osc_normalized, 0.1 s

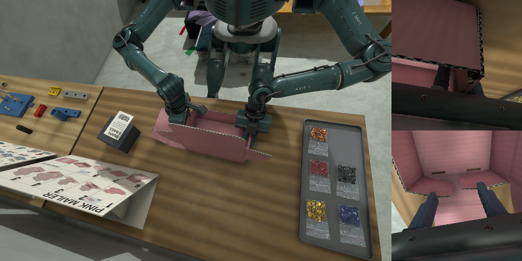R 509 -117 89, 1 1 -100, 99 12 1, 65. L 512 115 29, 45 -2 -89, 4 100 0, 19. Base. Camera 781 97 702, -37 -25 -90, -27 95 -16

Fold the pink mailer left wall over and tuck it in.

[0.000, 0.000, 0.000, 0.000, 0.000, 0.000, -0.18, -0.002, 0.000, -0.020, 0.000, 0.004, -0.001, 0.68, 0.000, 0.000, 0.000]
